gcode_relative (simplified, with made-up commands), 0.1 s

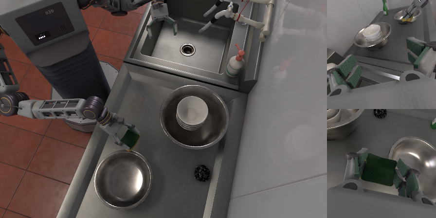R 736 111 123, 60 36 -71, 51 -86 0, 71. L 375 481 240, 87 -27 -41, -30 -95 0, 112. Camera 1101 89 1226, -35 19 -92, 48 88 0

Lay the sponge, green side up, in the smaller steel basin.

T1 G91 G1 X18.6 Y-14.8 Z-0.1 A-0.2 B-0.2 C-2.0 S69.7
